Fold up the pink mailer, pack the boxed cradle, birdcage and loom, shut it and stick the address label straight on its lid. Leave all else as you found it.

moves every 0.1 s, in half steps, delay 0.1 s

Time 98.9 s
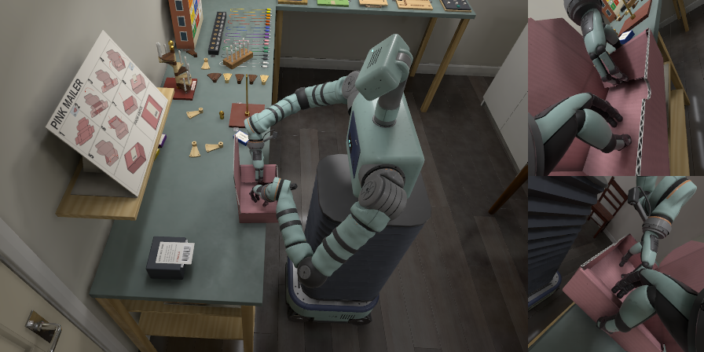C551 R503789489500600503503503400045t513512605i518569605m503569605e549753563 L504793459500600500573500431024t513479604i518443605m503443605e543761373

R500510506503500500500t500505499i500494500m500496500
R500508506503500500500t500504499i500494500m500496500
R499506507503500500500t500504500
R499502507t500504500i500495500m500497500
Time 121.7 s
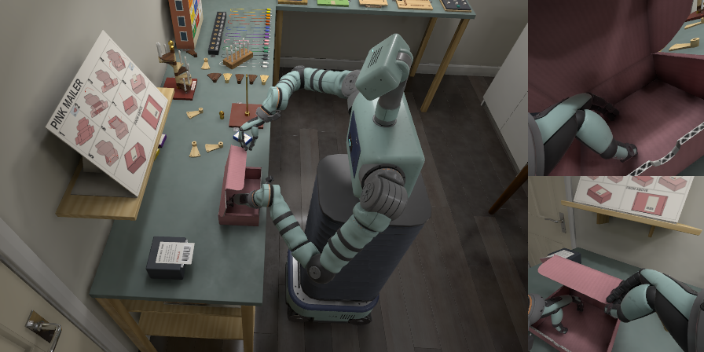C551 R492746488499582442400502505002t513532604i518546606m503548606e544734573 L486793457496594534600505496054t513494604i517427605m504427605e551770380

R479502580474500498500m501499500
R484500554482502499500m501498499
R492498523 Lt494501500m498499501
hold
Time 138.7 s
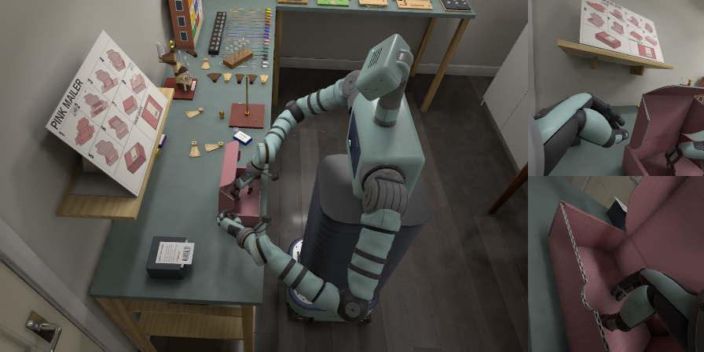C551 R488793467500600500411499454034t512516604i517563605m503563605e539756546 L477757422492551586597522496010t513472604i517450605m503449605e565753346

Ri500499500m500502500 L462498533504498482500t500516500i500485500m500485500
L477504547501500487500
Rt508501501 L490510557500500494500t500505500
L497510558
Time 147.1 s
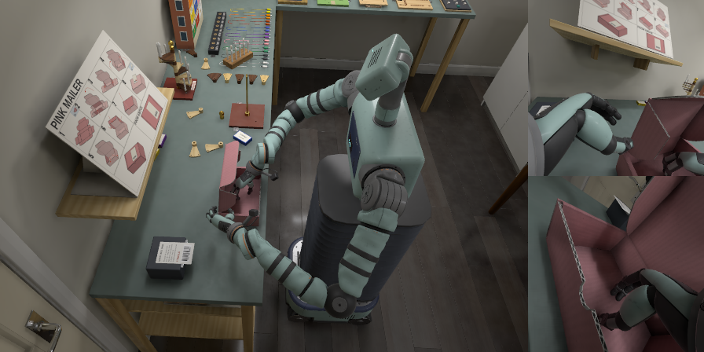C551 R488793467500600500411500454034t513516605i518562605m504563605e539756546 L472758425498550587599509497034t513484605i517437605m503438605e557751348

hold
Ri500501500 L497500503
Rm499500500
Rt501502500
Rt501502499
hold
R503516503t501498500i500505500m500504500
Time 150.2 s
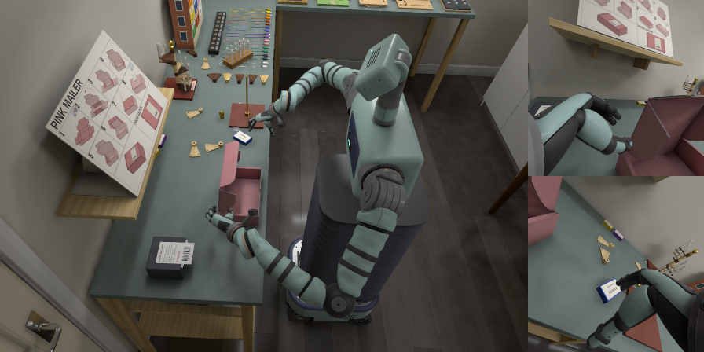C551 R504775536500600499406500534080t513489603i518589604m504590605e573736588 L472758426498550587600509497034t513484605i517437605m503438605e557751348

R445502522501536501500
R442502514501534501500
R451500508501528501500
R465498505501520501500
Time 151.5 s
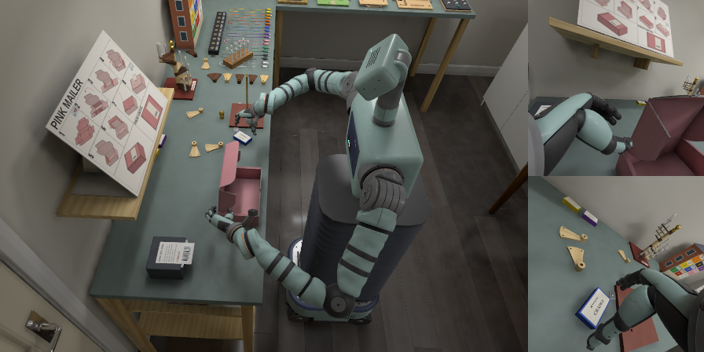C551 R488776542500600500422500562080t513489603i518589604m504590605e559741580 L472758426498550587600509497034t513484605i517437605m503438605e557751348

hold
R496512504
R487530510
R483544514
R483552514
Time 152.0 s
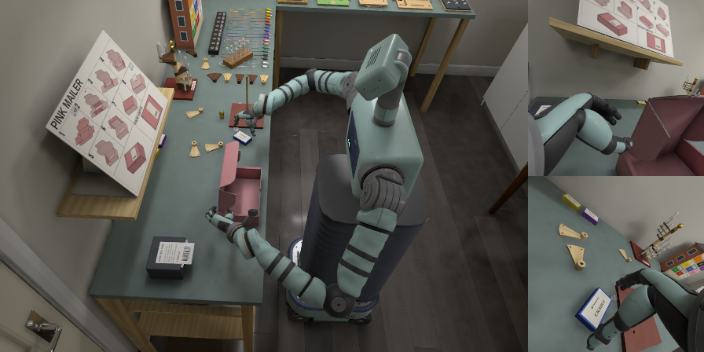C551 R487779543500600500422500562080t513489603i518589604m504590605e560742580 L472758426498550587600509497034t513484605i517437605m503438605e557751348

R490550510
R497542506
R501532501
R503520500
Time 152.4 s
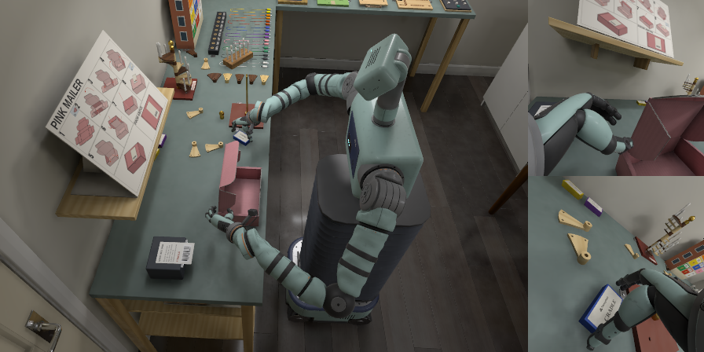C551 R484792545500600500422500562080t513489603i518589604m504590605e561747578 L472758426498550587600509497034t513484605i517437605m503438605e557751348

R503508500
hold
R501498499
hold
Rt500502501i500498501m500497500
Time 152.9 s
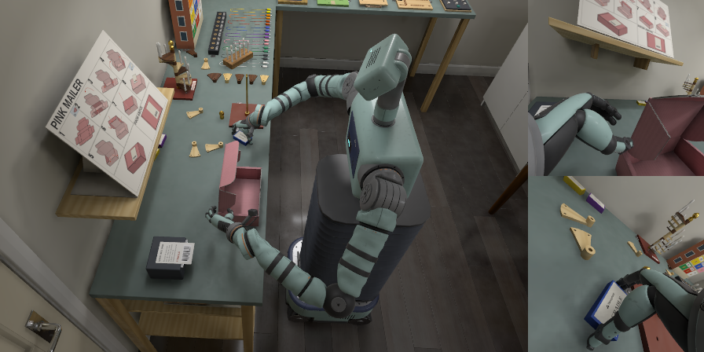C551 R484794545500600500422500562080t513489603i518589604m504590605e562747577 L472758426498550587600509497034t513484605i517437605m503438605e557751348

Rt500508501i500492501m500491500
Rt500512501i500489501m500487500
Rt500509501m500498500
Rt500504502i500500501
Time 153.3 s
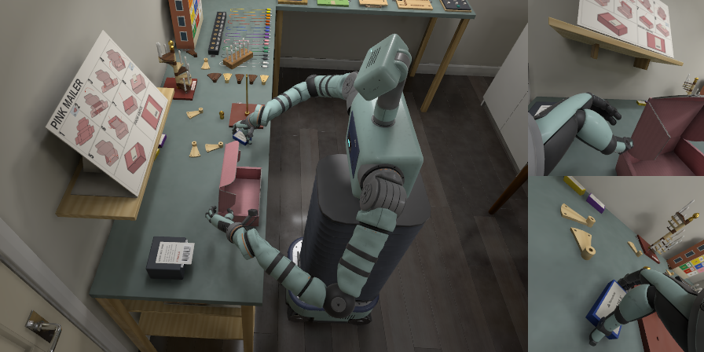C551 R484794545500600500422500562075t513494603i518581605m504581605e562747577 L472758426498550587600509497034t513484605i517437605m503438605e557751348

Rt500506502i500499501m500501500
Rt500505501i500495502m500497501
Rt500506501i500492501m500496500
Rt500507501i500492501
Rt500509501i500491501m500497500
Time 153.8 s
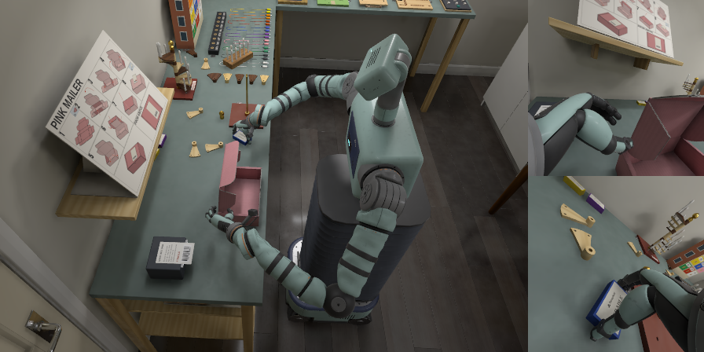C551 R484794545500600500422500562071t513498606i518581606m504581605e562747577 L472758426498550587600509497034t513484605i517437605m503438605e557751348

Rt500510501
Rm500497500
hold
hold
R503482500
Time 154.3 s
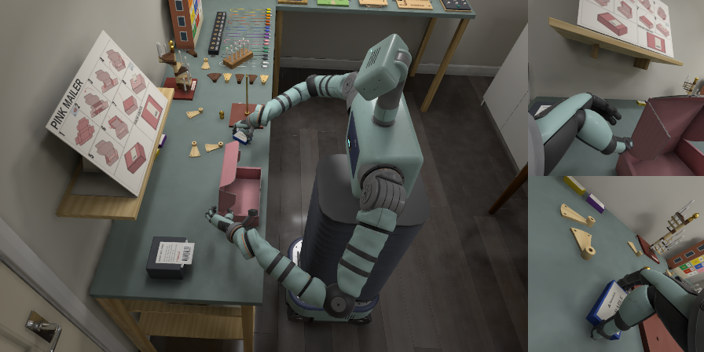C551 R484794545500600500422500562069t513499605i518580606m504581605e562747577 L472758426498550587600509497034t513484605i517437605m503438605e557751348

R503464500
R501440499e487474510
R506422494500498500500
R516422474500488500500
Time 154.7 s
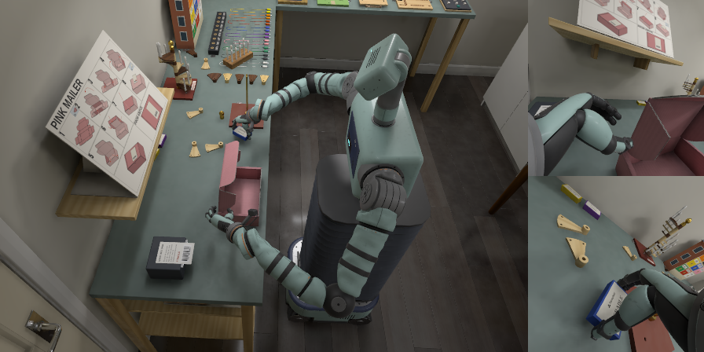C551 R484784545500600500422500562069t513499605i518580606m504581605e561744579 L472758426498550587600509497034t513484605i517437605m503438605e557751348

R529434453500476500500
R540456438500468500500
R545478430499464499500
R545488427499464499500
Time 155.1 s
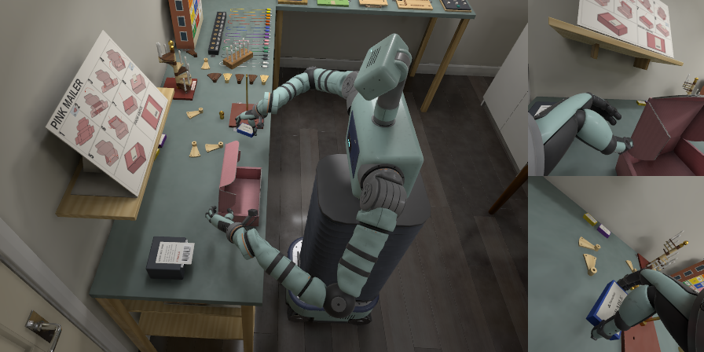C551 R492772532499600500410500543069t513499605i518580606m504581605e559740580 L472758426498550587600509497034t513484605i517437605m503438605e557751348

R544490426500464500500
R545490424500462500500
R545492421500464497500
R539492413499470499500
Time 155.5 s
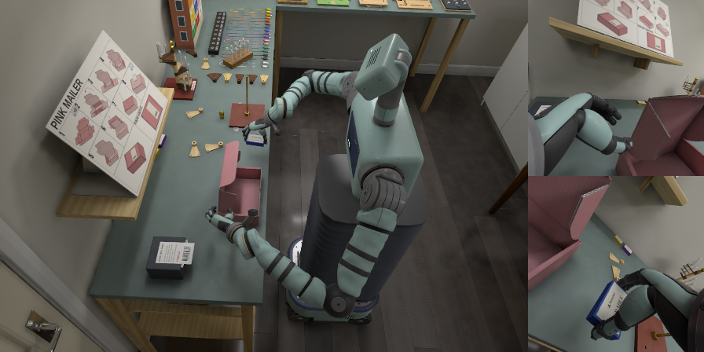C551 R501771517499600500402499519069t513499605i518580606m504581605e558742578 L472758426498550587600509497034t513484605i517437605m503438605e557751348

R532494406499478499500
R523496401500488500500t501508501i499492501
R512498398
R492502401
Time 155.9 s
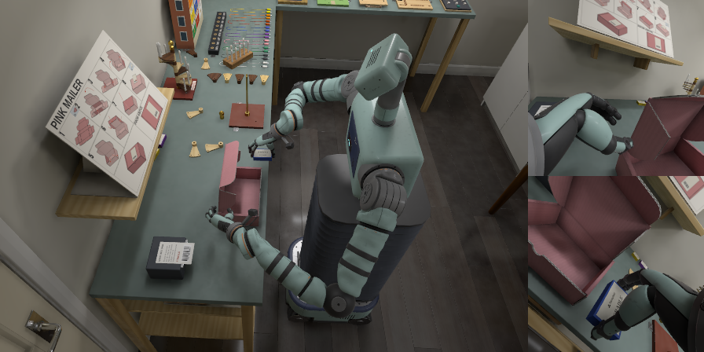C551 R506770496500600500400500506069t513499605i518580606m504581605e547748566 L472758426498550587600509497034t513484605i517437605m503438605e557751348

R473504410
R446510440
R429518473
R433534494497498500500
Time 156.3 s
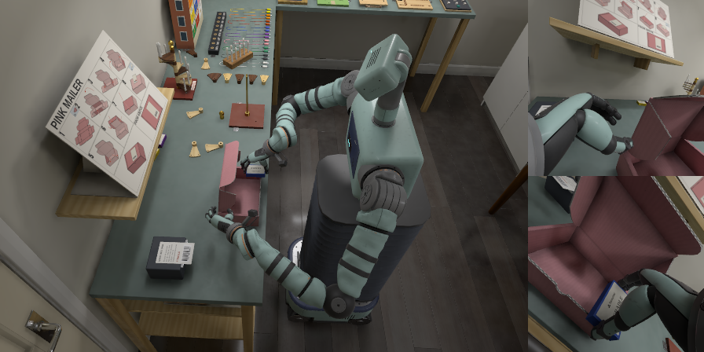C551 R497773479500600501400500506069t513498605i517580606m504580605e536751548 L472758425498550587600509497034t513484605i517437605m503438605e557751348

R449548504
R469560506
R483564506
R493552504
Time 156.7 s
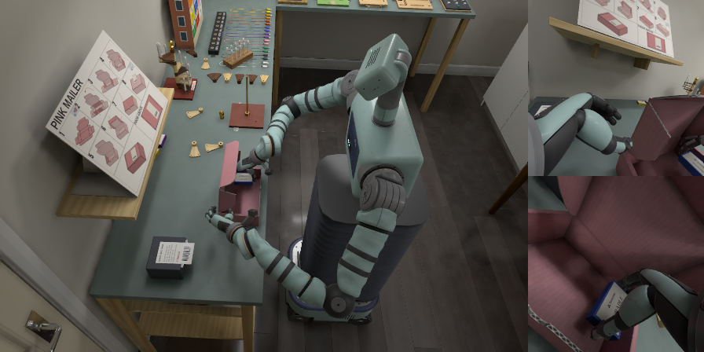C551 R487787478501600500400501505069t513498605i517580606m504580605e537752547 L472758425498550587600509497034t513484605i517437605m503438605e557751348

R499534504
R502522504
R502512504e500498503
Re496496502
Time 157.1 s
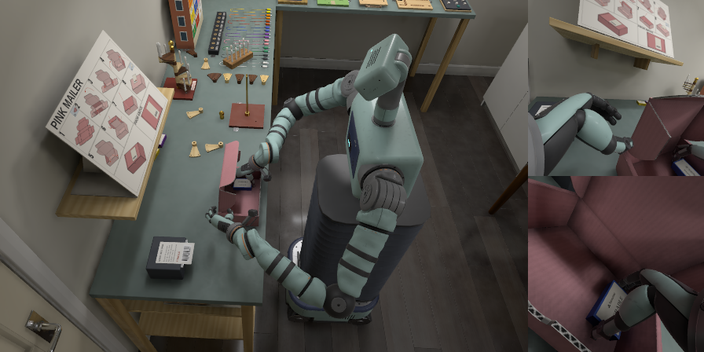C551 R487793479500600500400500505069t513498605i517580606m504580605e538754547 L472758425498550587600509497034t513484605i517437605m503438605e557751348

R501498501
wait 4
R503496503
hold
hold
hold
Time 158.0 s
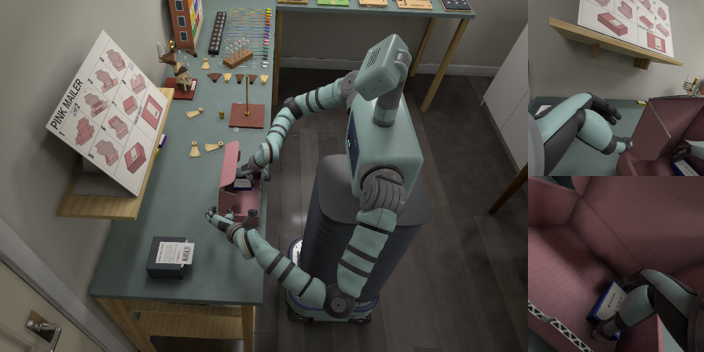C551 R487793479500600500400500505069t513498605i517580606m504580605e538754548 L472758425498550587600509497034t513484605i517437605m503438605e557751348

Rt500504500i500496500m500499500
Rt500499500i500499500m500499500
Ri500501500m500501500
Rt500499500i500502500m500502500
Rt500499500i500502500m500503500
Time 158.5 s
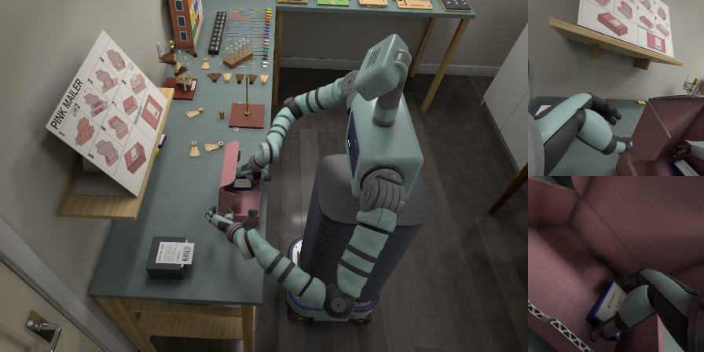C551 R487793479500600500400500505072t513496605i517581606m504581605e538754548 L472758425498550587600509497034t513484605i517437605m503438605e557751348

Rt500498500i500503500m500503500
hold
hold
Rt500501500m500501500
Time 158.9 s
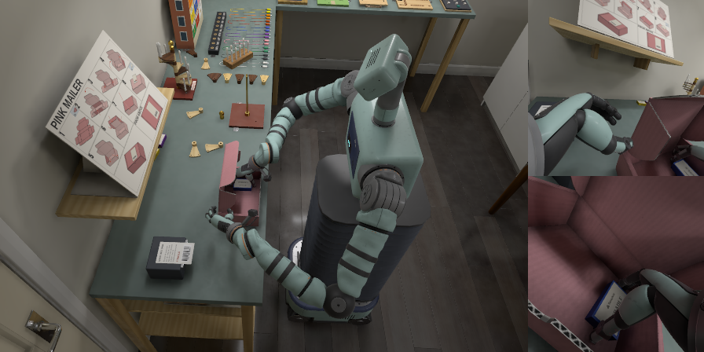C551 R487793479500600500400500505077t513495605i518585606m504584605e538754548 L472758425498550587600509497034t513484605i517437605m503438605e557751348

hold
R501496501i500499500
R501490501
R504470501
R507444501t500499500i500501500m500503500
R516426501t500498500i500502500
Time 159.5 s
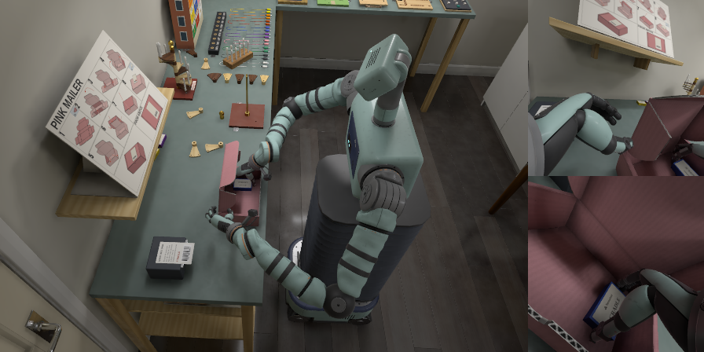C551 R487790479500600500400500505076t513495605i517583606m504584605e538753548 L472758425498550587600509497034t513484605i517437605m503438605e557751348

R530416501t500497499i500502499e483482498
R552426500
R579452501
R581474525501502501500i500503499
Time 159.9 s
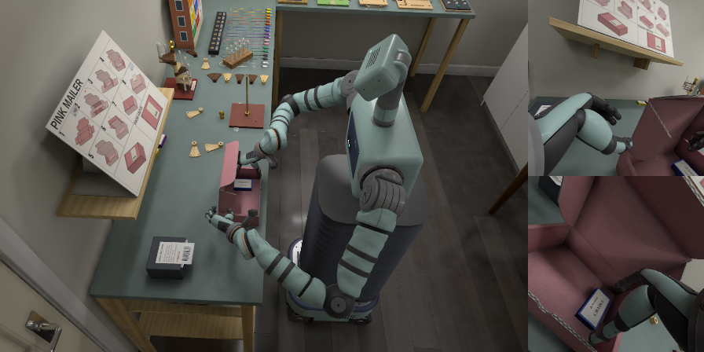C551 R496773479500600499400500505080t513493604i517583606m504587605e536751548 L472758425498550587600509497034t513484605i517437605m503438605e557751348

R559486562502504504500
R533496590502504507500
R508502602502504507500
R484504601502506507500
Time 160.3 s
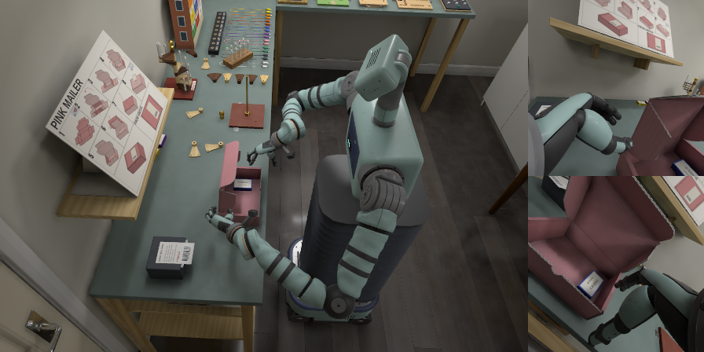C551 R506770493495600500400495507080t513492604i517584606m504587605e547750564 L472758425498550587600509497034t513484605i517437605m503438605e557751348

R464504596502506507500
R449506587502504504500
R441506579502504504500
R431504569502504507500
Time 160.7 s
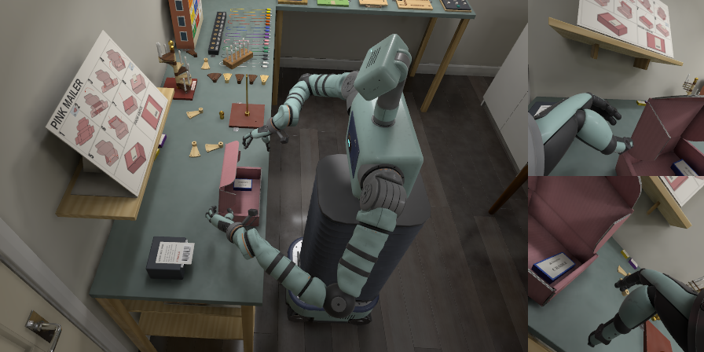C551 R497772514491600501401491511080t513492604i517584606m504587605e557741579 L472758426498550587600509497034t513484605i517437605m503438605e557751348

R419506555502502507500e499476513
R410506539500502506500
R404506525500502506500
R401506513
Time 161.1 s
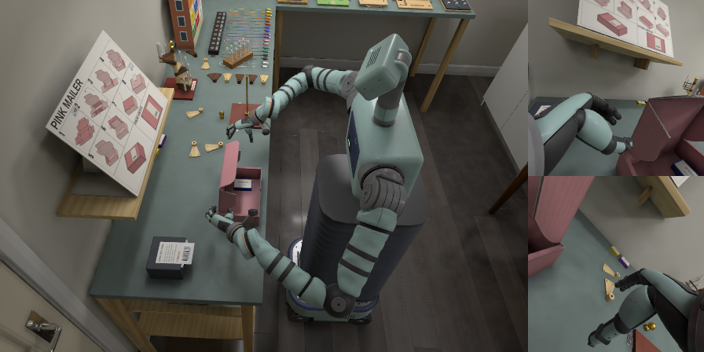C551 R478774525487599502402487512080t513492604i517584606m504587605e553738578 L472758426498550587600509497034t513484605i517437605m503438605e557751348

R401504508500502503500
R401504505499502504500
R401504505500502506500
R401504505
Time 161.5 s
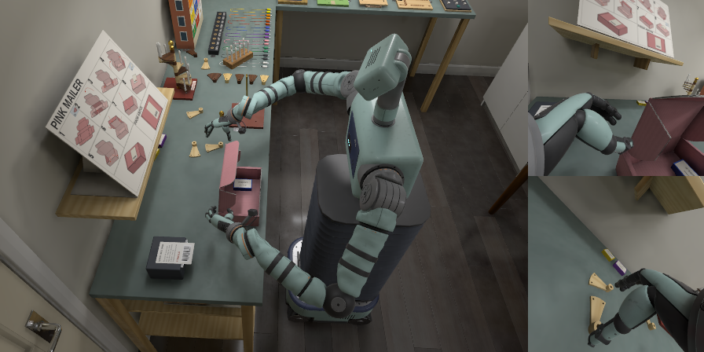C551 R455776528486599502402486514080t513492604i517585606m504587605e542738569 L472758426498550587600509497034t513484605i517437605m503438605e557751348

R400504503502502504500
R411504503
R431502500
R456500499500500503500
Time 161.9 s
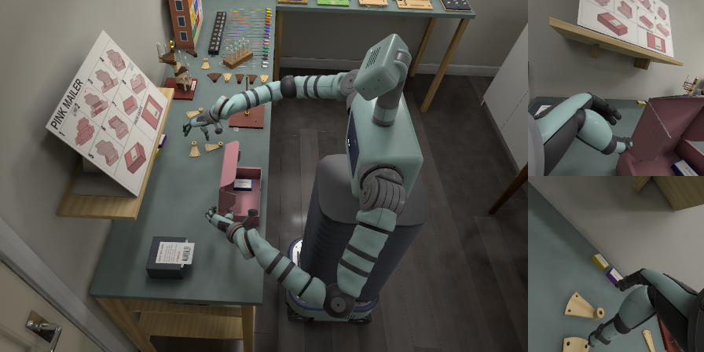C551 R436777530484599502402484514080t513492604i517585606m504587605e532736559 L472758426498550587600509497034t513484605i517437605m503438605e557751348

R483498498
hold
hold
hold
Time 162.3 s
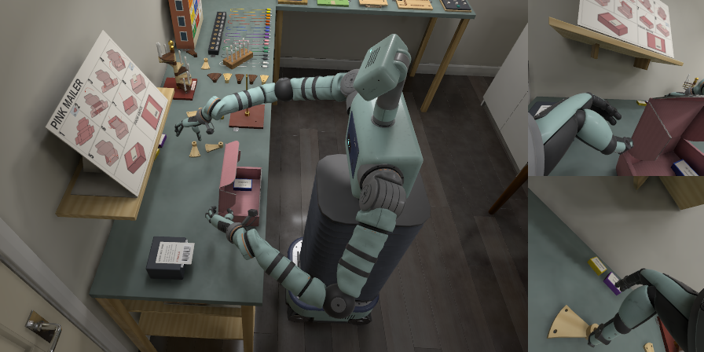C551 R430777530483599503403483514080t513492604i517585606m504587605e529735554 L472758425498550587600509497034t513484605i517437605m503438605e557751348

hold
hold
R503498497
hold
hold
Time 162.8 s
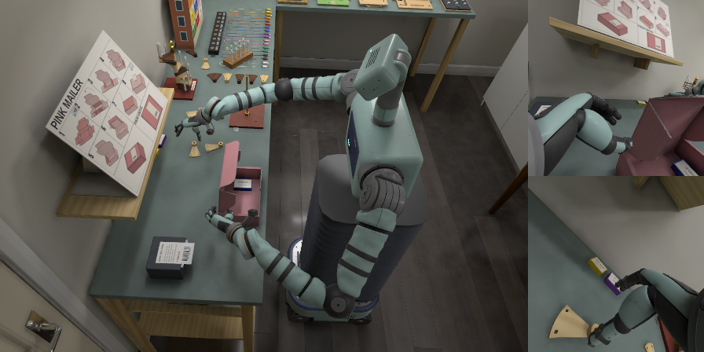C551 R430778529483599503403483514080t513492604i517585606m504587605e529735554 L472758425498550587600509497034t513484605i517437605m503438605e557751348

hold
hold
R503496503500502500500 B500500501
R504496507e499494504 B500500502
R507498510 B500500504
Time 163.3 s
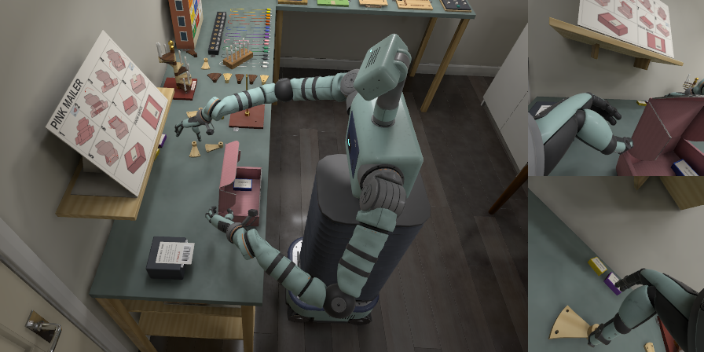C551 R430778529483599503403483515080t513492604i517585606m504587605e529735554 L472758425498550587600509497034t513484605i517437605m503438605e557751348

R507496513500502500500 B500500505
R509496514 B500500506
R510498515499504501500 B500500507
R510498518 B500500508
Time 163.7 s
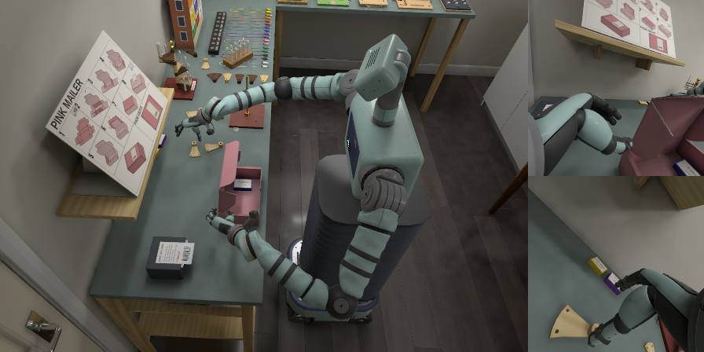C551 R430778529483598502403483515080t513492604i517585606m504587605e528735556 L472758423496550587600509499034t513484605i517437605m503438605e560751347

R512496522500504500500 B500500509
R512496525 B500500510
R515496528500504500500 B501500511
R515498531500506500500 B501500512
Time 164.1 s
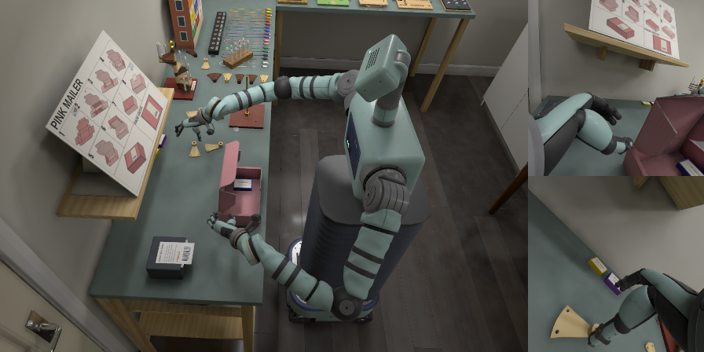C551 R430777529483598502403483515080t513492604i517585606m504587605e528735557 L473758419494550587600509501034t513484605i517437605m503438605e562751346

R515498531500506500500 B500500514
R518496534500506500500 B500500515
R519496535500506500500 B500500515
R518496539500506500500 B500500516
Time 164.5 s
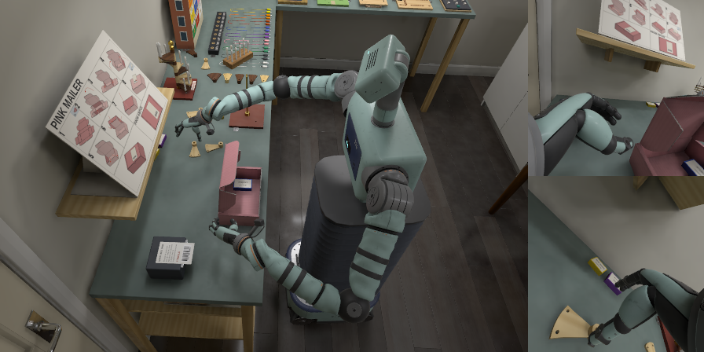C551 R430777529483598502403483515080t513492604i517585606m504587605e527735559 L475758414490550586599509506034t513484605i517437605m503438605e567751344

R519498541500506500500 B500500517
R521498542500508500500 B501500518
R522498543500508500500 B501500519
R521496545500508500500 B500500520
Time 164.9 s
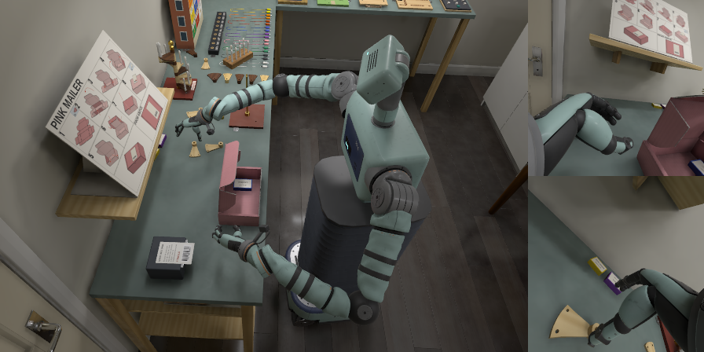C551 R430778529483598502403483515080t513492604i517585606m504587605e526735561 L478758407486550586599509511034t513484605i517437605m503438605e573751343

R522496546500508500500e519490529 B500500520
R525496549500508500500 B500499520
R524496550500508500500 B500499521
R524498550501508499500 B501500522
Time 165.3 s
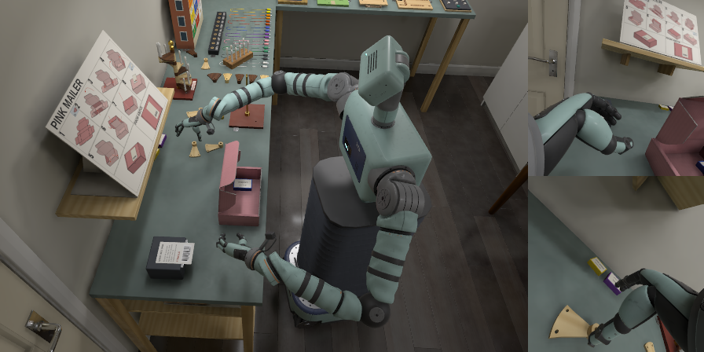C551 R430777530482598502403482515080t513492604i517585606m504587605e525734564 L481758400480550585598509517034t513484605i517437605m503438605e580751342

R524498550501510499500 B501500523
R525498552500510500500 B500500523
R527496553500510500500 B500500523
R527496556500510500500 B501500523
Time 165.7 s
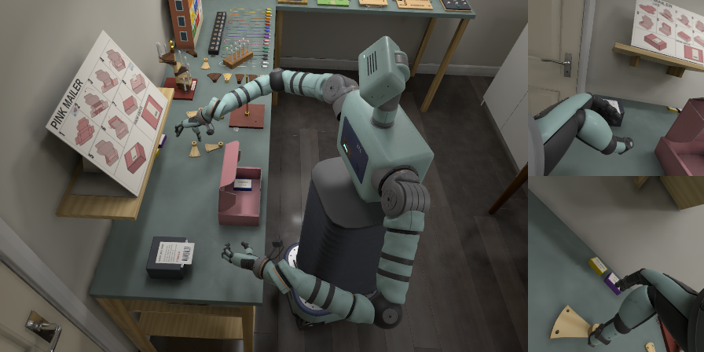C551 R430778529483599502403483515080t513492604i517585606m504587605e523732566 L485758392474550583597509524034t513484605i517437605m503438605e588751341

R527496556500510500500 B501500524
R525498555500510500500 B500500524
R525498555500510500500 B500500524
R528496555500508500500 B500500524
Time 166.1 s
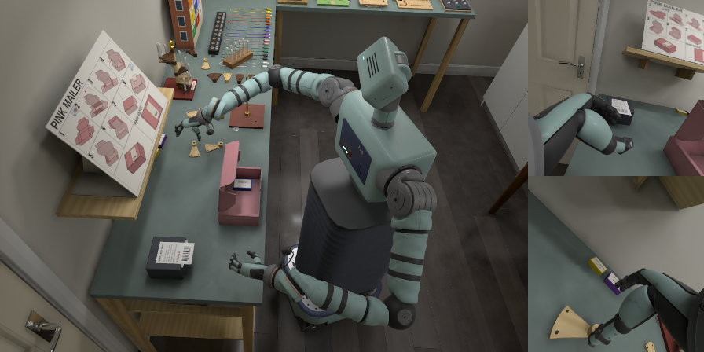C551 R430778529483598502403483515080t513492604i517585606m504587605e521728568 L491758383468550580594509532034t513484605i517437605m503438605e599751340

R528496557500510500500 B500500525
R528496557500510500500 B501500525
R527496556500510500500e523470528 B501500524
R524498556501510499500 B500500524
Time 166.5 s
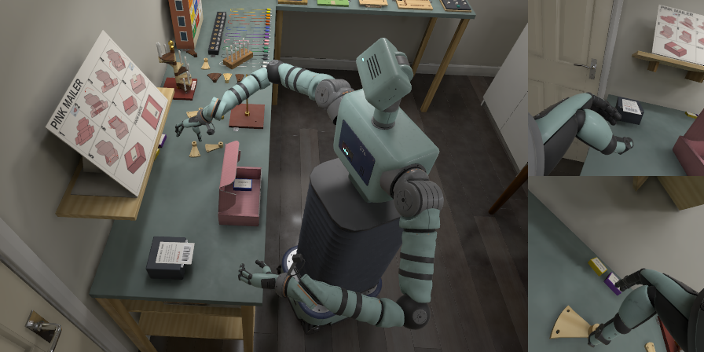C551 R430777529482598502403482515080t513492604i517585606m504587605e519725569 L497758376462550578592509539034t513484605i517437605m503438605e606751340

R525498555501510499500 B500500524
R528496555500510500500 B501500524
R527496553500508500500 B501500523
R524496553500508500500 B500500523
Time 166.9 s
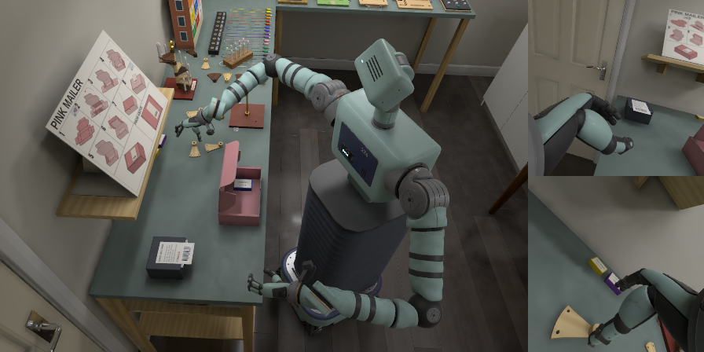C551 R430778529483599502403483515080t513492604i517585606m504587605e516716569 L504758367456550575588509546034t513484605i517437605m503438605e617751341

R524496553500510500500 B500500523
R525496552500510500500 B500500522
R525496549500508500500 B500499521
R525496549501508501500 B501499521
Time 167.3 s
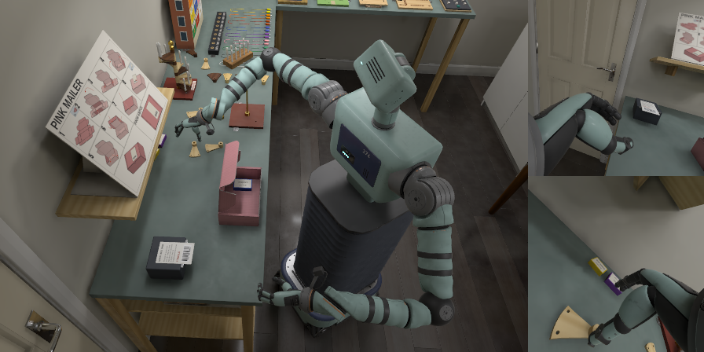C551 R430778529483598502403483515080t513492604i517585606m504587605e513708568 L511758361451550571585509552034t513484605i517437605m503438605e625751343

R522498549501508501500 B501500521
R521498545501508499500 B500500520
R522494543501508499500 B500500519
R522494543500508500500 B500500518
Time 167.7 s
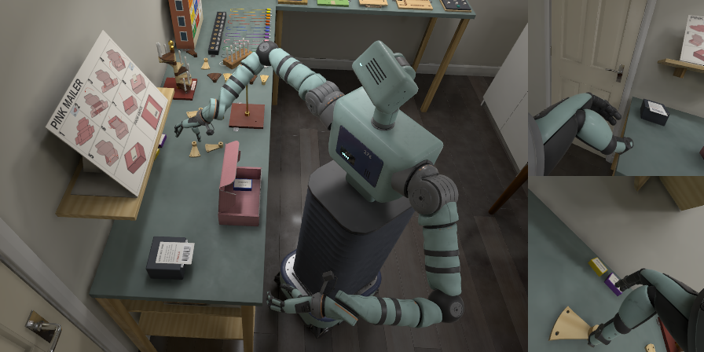C551 R430778529483598503403483514080t513492604i517585606m504587605e510699564 L517758356446550568581509557034t513484605i517437605m503438605e632751345

R521496539500508500500 B500500518
R519496538500508500500 B501500517
R516496538500506500500 B501500516
R516498535500506500500 B500500515
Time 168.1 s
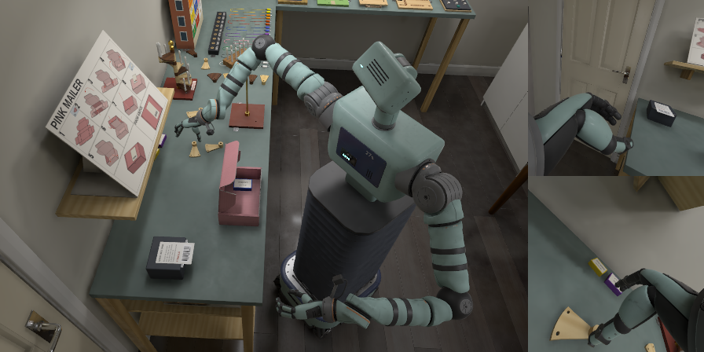C551 R430777529482598502403482515080t513492604i517585606m504587605e506692560 L522758352443550565579509561034t513484605i517437605m503438605e637751347

R516496532500506500500 B500500514
R518496531500506500500 B500500513
R516496529 B500500512
R515496525501504499500 B500500511
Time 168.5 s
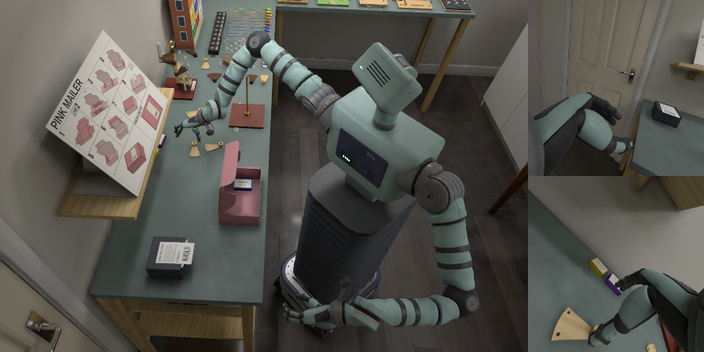C551 R429778529482598502403482514080t513492604i517585606m504587605e501683551 L527758349440550563576509565034t513484605i517437605m503438605e643751349

R512496522501504499500 B500500510
R510496521500504500500 B500500509
R510496518500504500500 B501500507
R510496515 B501500506
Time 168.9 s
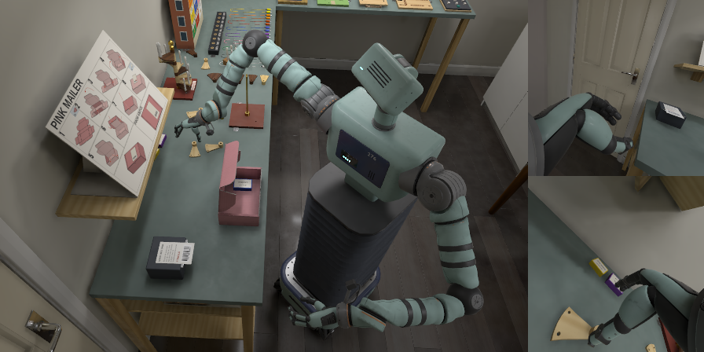C551 R429778528483599502403483515080t513492604i517585606m504587605e499680547 L530758347439550561574509567034t513484605i517437605m503438605e645751350

R507496513501502501500 B500500506
R506496511 B500500505
R506496508500502500500
R504496504 B500500501
